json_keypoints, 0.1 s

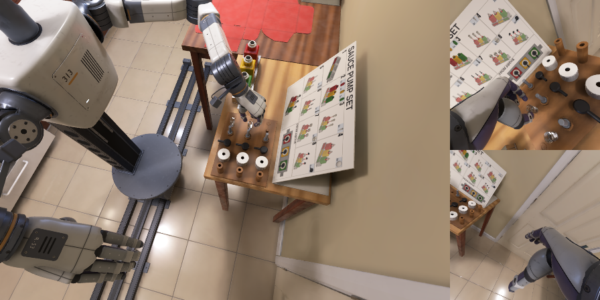R 431 -396 1194, 0 0 -100, 100 0 0, 96, tips 15 -12 123, 21 106 124, 4 106 125, -13 107 122, -28 104 102. L 627 70 912, 0 -1 -100, -97 26 0, 15, tips 15 -26 125, 15 -68 126, 6 -44 74, -10 -41 66, -21 -39 59. Base. Camera 656 -356 1626, -12 38 -92, 97 23 -3
{"right": {"points": [430.5, -396.5, 1313.6, 372.5, -396.4, 1193.6, 488.5, -396.3, 1193.6], "thumb": [15.0, -12.1, 123.1], "index": [21.1, 105.7, 124.2], "middle": [4.0, 106.3, 125.3], "ring": [-12.5, 106.7, 121.6], "little": [-28.1, 104.4, 102.2]}, "left": {"points": [627.1, 70.8, 1031.8, 610.0, 74.6, 911.8, 644.0, 65.5, 911.8], "thumb": [14.8, -25.8, 124.6], "index": [15.3, -68.5, 125.8], "middle": [6.2, -43.5, 74.1], "ring": [-9.7, -40.6, 66.0], "little": [-21.0, -39.1, 59.4]}, "base": [0.0, 0.0, 0.000]}

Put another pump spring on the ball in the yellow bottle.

{"right": {"points": [430.4, -396.5, 1313.8, 372.5, -396.4, 1193.8, 488.5, -396.4, 1193.8], "thumb": [14.9, -12.0, 123.1]}, "left": {"points": [627.6, 70.2, 1021.7, 610.0, 74.7, 901.9, 643.8, 65.6, 901.6], "thumb": [14.8, -25.8, 124.7], "index": [14.5, -68.9, 125.7], "middle": [6.1, -43.6, 74.2], "ring": [-9.7, -40.6, 65.4], "little": [-21.6, -39.1, 59.4]}}
